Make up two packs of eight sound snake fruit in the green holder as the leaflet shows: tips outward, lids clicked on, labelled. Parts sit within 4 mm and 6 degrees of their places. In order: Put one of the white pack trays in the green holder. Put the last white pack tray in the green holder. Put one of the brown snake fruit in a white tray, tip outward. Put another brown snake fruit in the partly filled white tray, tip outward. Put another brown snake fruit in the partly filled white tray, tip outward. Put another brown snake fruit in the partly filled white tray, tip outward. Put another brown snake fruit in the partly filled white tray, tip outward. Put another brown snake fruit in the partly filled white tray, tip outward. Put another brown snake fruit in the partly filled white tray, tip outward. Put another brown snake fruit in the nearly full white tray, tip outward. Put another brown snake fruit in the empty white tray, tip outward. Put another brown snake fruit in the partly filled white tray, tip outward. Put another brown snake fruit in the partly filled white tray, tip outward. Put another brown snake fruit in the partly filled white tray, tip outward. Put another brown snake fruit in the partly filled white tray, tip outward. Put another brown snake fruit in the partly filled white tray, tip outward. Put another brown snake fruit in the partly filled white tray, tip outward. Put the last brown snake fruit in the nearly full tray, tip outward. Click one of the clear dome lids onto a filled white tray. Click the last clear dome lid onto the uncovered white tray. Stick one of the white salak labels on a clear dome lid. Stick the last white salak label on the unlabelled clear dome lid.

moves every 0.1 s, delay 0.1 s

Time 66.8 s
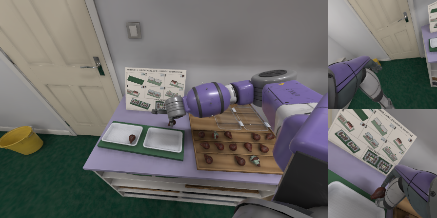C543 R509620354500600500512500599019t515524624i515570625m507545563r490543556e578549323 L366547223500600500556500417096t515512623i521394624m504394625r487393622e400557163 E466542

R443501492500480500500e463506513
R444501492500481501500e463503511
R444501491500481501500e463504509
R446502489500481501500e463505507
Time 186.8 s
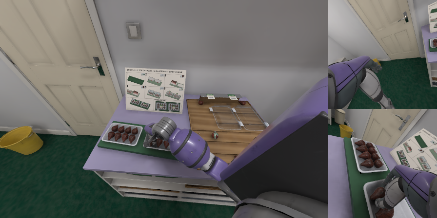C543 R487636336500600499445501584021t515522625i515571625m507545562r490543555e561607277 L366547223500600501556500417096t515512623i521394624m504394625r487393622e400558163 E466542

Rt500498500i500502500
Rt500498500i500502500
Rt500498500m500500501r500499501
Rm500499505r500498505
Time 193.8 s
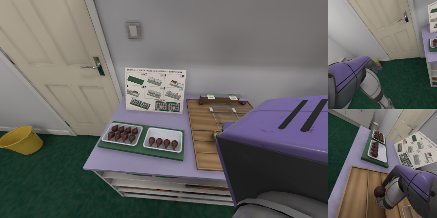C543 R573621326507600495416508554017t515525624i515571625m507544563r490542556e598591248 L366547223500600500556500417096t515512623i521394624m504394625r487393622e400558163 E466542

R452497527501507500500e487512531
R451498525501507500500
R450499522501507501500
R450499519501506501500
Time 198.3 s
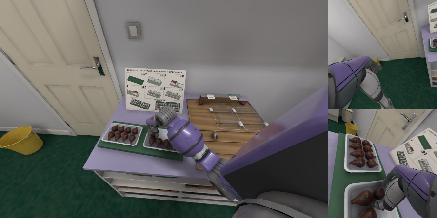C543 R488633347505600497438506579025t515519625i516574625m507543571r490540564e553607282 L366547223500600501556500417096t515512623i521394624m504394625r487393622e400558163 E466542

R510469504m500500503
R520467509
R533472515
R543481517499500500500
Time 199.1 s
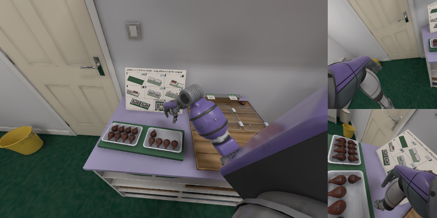C543 R517614357505600497438506579025t515519625i515574625m507543574r490540566e569600289 L366547223500600501556501417096t515512623i521394624m504394625r487393622e400558163 E466542

R553490511e527490498
R553491509499501500500
R553492506
R553493504
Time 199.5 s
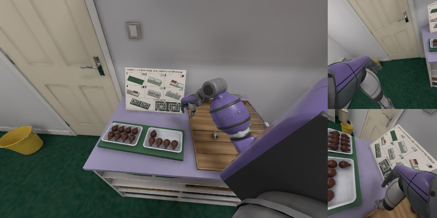C543 R540610361504600496439506579025t515519625i515574625m507543574r490540566e580596287 L366547223500600501556501417096t515512623i521394624m504394625r487393622e400558163 E466542

R553495501
R554497498
R554499495
R553501492
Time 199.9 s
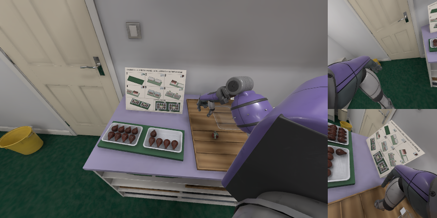C543 R563608360504600496439506579025t515519625i515574625m507543574r490540566e589593281 L366547223500600501556501417096t515512623i521394624m504394625r487393622e400558163 E466542

R554502489499501499500e512496484
R552503487
R551505484
R551508481
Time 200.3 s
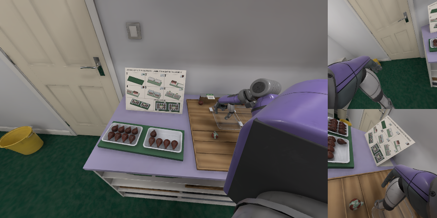C543 R585610354505600495440506579025t515519625i515574625m507543574r490540566e595591273 L366548223500600501556500417096t515512623i521394624m504394625r487393622e400558163 E466542

R548509479
R548510477
R546511476499501500500
R545512473
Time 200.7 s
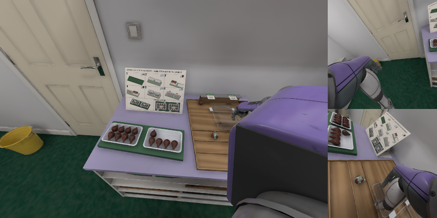C543 R606614345504600495440507580025t515519625i515574625m507543574r490540566e599590265 L366547223500600501556501417096t515512623i521394624m504394625r487393622e400558164 E466542

R543513471
R542514471e505498484
R540515470
R538515469
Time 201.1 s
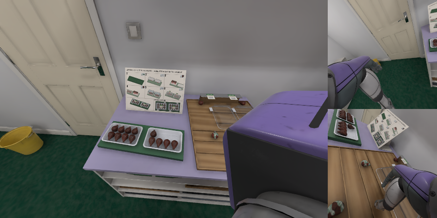C543 R624619332504600495440506580025t515519625i515574625m507543574r490540566e601588258 L366547223500600501556500417096t515512623i521394624m504394625r487393622e400558163 E466542

R530512475
R520508483
R510504491499501499500
hold
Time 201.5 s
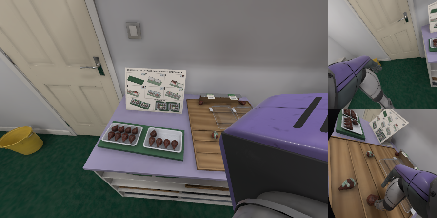C543 R633623324504600494441507580025t515519625i515574625m507543574r490540566e603587254 L366547223500600501556501417096t515512623i521394624m504394625r487393622e400558163 E466542

hold
hold
R500510501t500497500i500504500
R501520501
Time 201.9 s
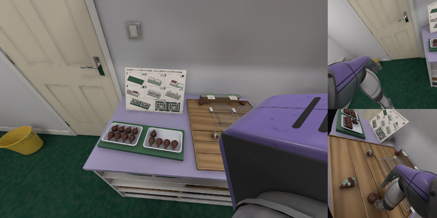C543 R633624324505600494441508580025t515518625i515575625m507543574r490540566e603587254 L366547223500600501556500417096t515512623i521394624m504394625r487393622e400558163 E466542

R501525501
R500523501
R500520501
R500516500
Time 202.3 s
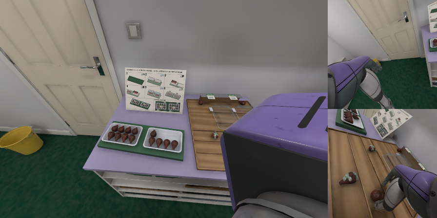C543 R633634324504600494441508580029t515516625i515578625m507543574r490540566e601589255 L366547223500600501556500417096t515512623i521394624m504394625r487393622e400558163 E466542

R500513500
R500510500
R500506500
hold
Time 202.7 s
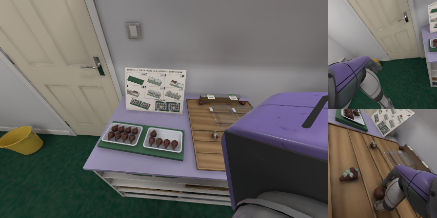C543 R633639324505600494441508580029t515516625i515578625m507543574r490540566e600590255 L366547223500600501556500417096t515512623i521394624m504394625r487393622e400558163 E466542

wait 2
Rt500506500i500495500
hold
Rt500506500i500495500
Rt500505500i500495500
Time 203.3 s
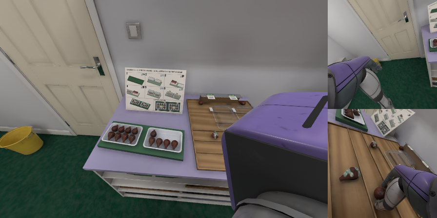C543 R633639324505600494441508580022t515521625i515574625m507543574r490540566e600590255 L366547223500600501556500417096t515512623i521394624m504394625r487393622e400558163 E466542

Rt500504500i500495500
Rt500501500i500499500
Rt500505499i501495499
Rt501509498i502491498m500500497r500500497
Rt501512497i502489497
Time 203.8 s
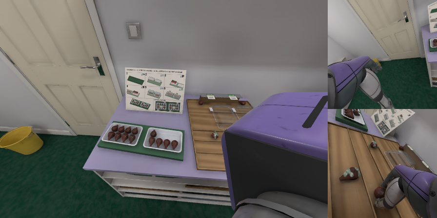C543 R633639324505600494441508580019t515523625i515571625m507543573r490540565e600590255 L366547223500600501556500417096t515512623i521394624m504394625r487393622e400558163 E466542

Rm500500497r500500497
R500496500t501512498i501489498m500500497r500500497
R500490500m500500497
R500480500m500500497r500500497
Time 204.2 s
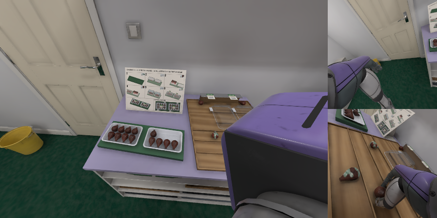C543 R633637324505600494441508580017t515525624i516571625m507543569r490540561e600589255 L366547223500600501556500417096t515512623i521394624m504394625r487393622e400558163 E466542

R500469500i501488498m500500497r500501497
R491466502
R474472504t500510497m500500497r500501498e494506496
R458481506
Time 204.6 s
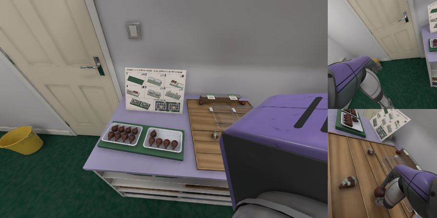C543 R628624325505600494441508580017t515525625i515570625m507543566r490541558e601589253 L366547223500600501556501417096t515512623i521394624m504394625r487393622e399558163 E466542

R449490508m500501498r500501498
R445496508
R443497508
R443498508t501511498m500501499r500501499
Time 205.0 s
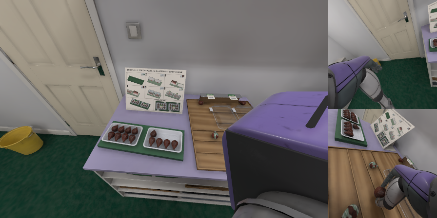C543 R606621328505600494441508580017t515524624i515570625m507544564r490542556e593596251 L366547223500600500556500417096t515512623i521394624m504394625r487393622e400558163 E466542

R444498508
R442498509e479514504
R444498509e479514507
R444499508
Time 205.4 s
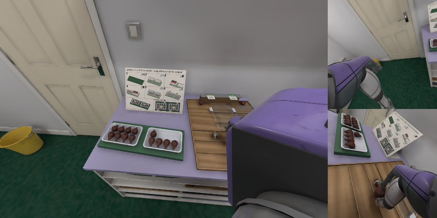C543 R582621332505600494441508580018t515524624i515570625m507545563r490543555e585601252 L366547223500600500556500417096t515512623i521394624m504394625r487393622e400558163 E466542

R443500508
R443500508500501501500
R443500509
R444500508e476510515
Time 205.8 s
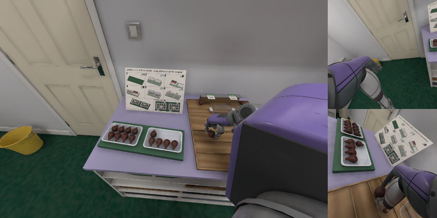C543 R557620336505600493442508581018t515524624i515570625m507545563r490543555e577605257 L366547223500600500556500417096t515512623i521394624m504394625r487393622e400558163 E466542

R443500508e473510516
R443501508e473508517
R444501508e472507517
R443502508
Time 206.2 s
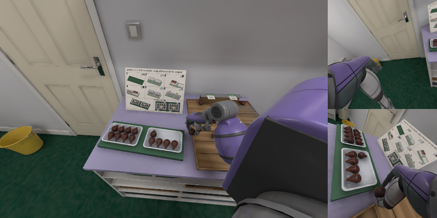C543 R533621339505600493442508581018t515524624i515570625m507545563r490543555e566609265 L366547223500600500556500417096t515512623i521394624m504394625r487393622e400558163 E466542

R443502509
R443502508e475501519
R444503508e479499521
R453503507e480499517
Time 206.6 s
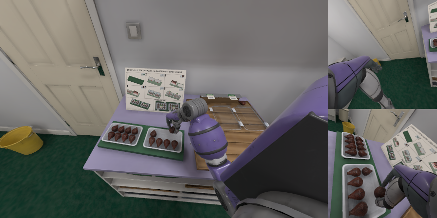C543 R509622343505600493442508581018t515524624i515570625m507545563r490543555e555610274 L366547223500600500556500417096t515512623i521394624m504394625r487393622e400558163 E466542

R464502505e484498513
R477501503e492498508
Re499499504
hold
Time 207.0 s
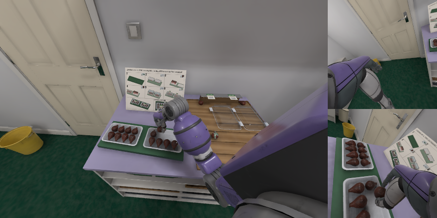C543 R498623345505600494442508581018t515524624i515570625m507545563r490543555e550609278 L366547223500600500556500417096t515512623i521394624m504394625r487393622e400558163 E466542

hold
hold
R500510500501500500500
R501520501502499500500
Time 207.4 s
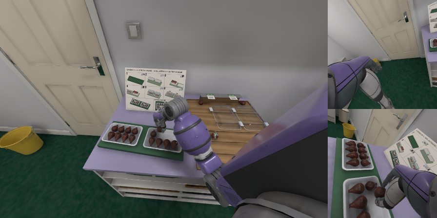C543 R498624345504600494442507581018t515524624i515570625m507545563r490543555e551609277 L366547223500600501556500417096t515512623i521394624m504394625r487393622e400558163 E466542

R501524501502498500500
R502521501502498500500
R501517500
R500513500
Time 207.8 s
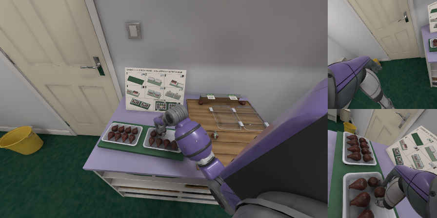C543 R499633345505600497440506580018t515524624i515570625m507545563r490543555e553610273 L366547223500600501556500417096t515512623i521394624m504394625r487393622e400558163 E466542

R500511500
R500510500
hold
R500502500
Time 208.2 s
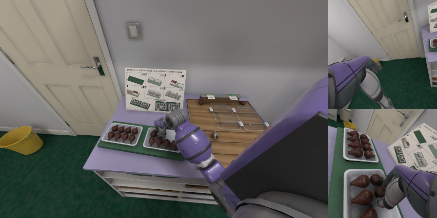C543 R499637345505600497440505580018t515524624i515570625m507545563r490543555e554610272 L366547223500600501556500417096t515512623i521394624m504394625r487393622e400558163 E466542

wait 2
Rt501508498i501492498
Rt500503500i500497500
Rt500499500i500501500
Rt500499500i500501500
Rt500498500i500502500
Rt500498500i500502500
Rt500497500i500503500
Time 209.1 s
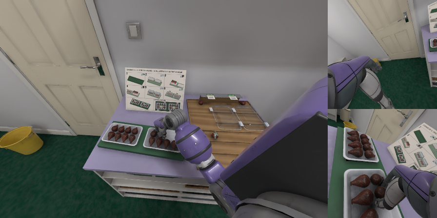C543 R499637345505600497440505580022t515522624i515573626m507545563r490543555e554610272 L366547223500600501556500417096t515512623i521394624m504394625r487393622e400558163 E466542

Rt500498500
Ri500501500m500499505r500498504
Rm500498507r500499505
R500499500m500498508r500500507
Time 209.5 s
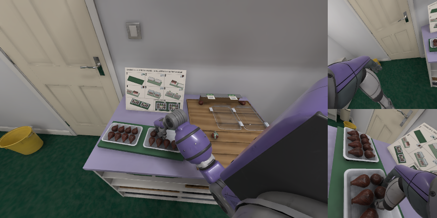C543 R499637345505600497440505580024t515520624i515575626m507544567r490542558e554610272 L366547223500600501556500417096t515512623i521394624m504394625r487393622e400558163 E466542

R500494500m500500506r500499506
R500488500r500499505
R499479500m499501502r500498503
R501473502500501500500r500499502
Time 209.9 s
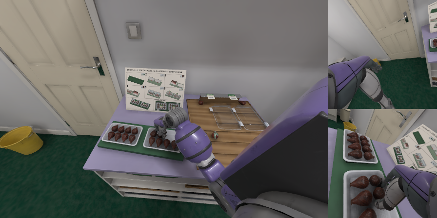C543 R499632345505600497440505580024t515520624i515575626m507544573r490541565e553610273 L366547223500600501556500417096t515512623i521394624m504394625r487393622e400558163 E466542

R511470507500503500500m500500501
R523471513500505500500
R534477520499508500500m500500501
R543485525499510500500
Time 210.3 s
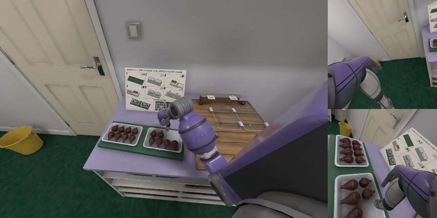C543 R508620350504600496446505584024t515520624i515575626m506544574r490540566e555608280 L366547223500600501556500417096t515512623i521394624m504394625r487393622e400558163 E466542

R547489527500511500500
R547490527500511499500
R547491527499511499500e512492513
R549491528500511500500e512491513
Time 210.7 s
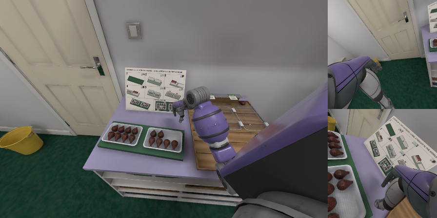C543 R528616362504600495461506592024t515520624i515575626m506544574r490540566e562604285 L366547223500600501556501417096t515512623i521394624m504394625r487393622e400558163 E466542

R548492528500511500500e513490513
R547491528500511499500e513488515
R549491528500511499500
R549493527500511500500
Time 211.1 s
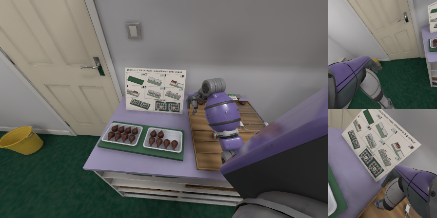C543 R549612374503600494476507597024t515520624i515575626m506544574r490540566e568599291 L366547223500600501556501417096t515512623i521394624m504394625r487393622e400558163 E466542

R547494527500511500500
R548494527500511500500
R548494527500511500500
R549494528500511499500
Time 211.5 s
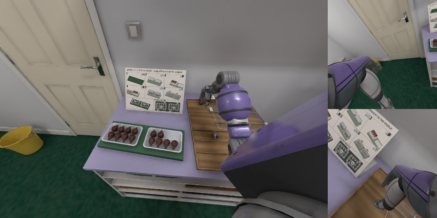C543 R569610385501600492492508599024t515520624i515575626m506544574r490540566e573592299 L366547223500600501556501417096t515512623i521394624m504394625r487393622e400558163 E466542

R547495528501511499500
R547495527501511499500
R548496527501511500500
R545496526501510500500
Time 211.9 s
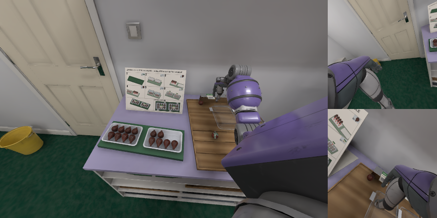C543 R590608396499600492508508599024t515520624i515575626m506544574r490540566e578581307 L366547223500600501556501417096t515512623i521394624m504394625r487393622e400558163 E466542

R535498521500508499500
R525498515500506499500
R513499508
R504500502501501499500
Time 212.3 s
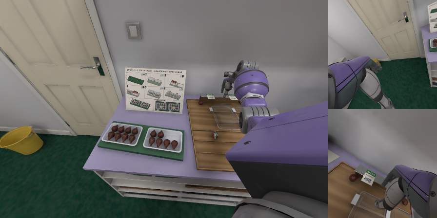C543 R601607403498600492517508598024t515520624i515575626m506544574r490540566e580572313 L366547223500600501556500417096t515512623i521394624m504394625r487393622e400558163 E466542

hold
hold
hold
B499497500
B497493501
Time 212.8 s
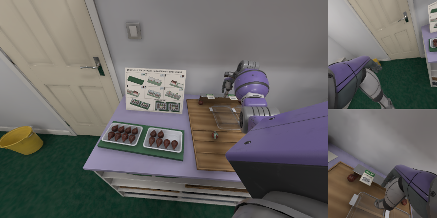C543 R601607403499600493517507598024t515520624i515575626m506544574r490540566e580572313 L366547223500600501556500417096t515512623i521394624m504394625r487393622e400558164 E466542

B494488502
B491483502
B489478503
B487474503
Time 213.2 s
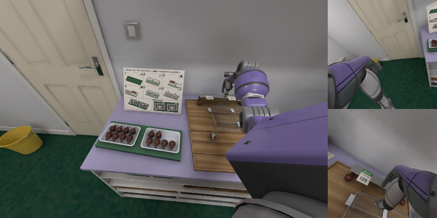C543 R602607403499600493517507598024t515520624i515575626m506544574r490540566e582572313 L366547223500600501556500417096t515512623i521394624m504394625r487393622e402558164 E466542

B486471504
B484467504
B483465505
B482463505
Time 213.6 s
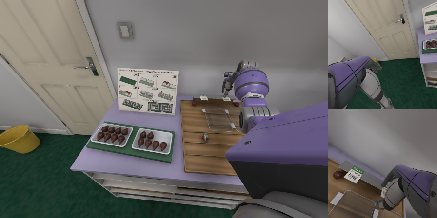C543 R601607403499600493517507598024t515520624i515575626m506544574r490540566e582572313 L366547223500600501556500417096t515512623i521394624m504394625r487393622e402558164 E466542

B481462505
B481462505
B482463505
B482464504
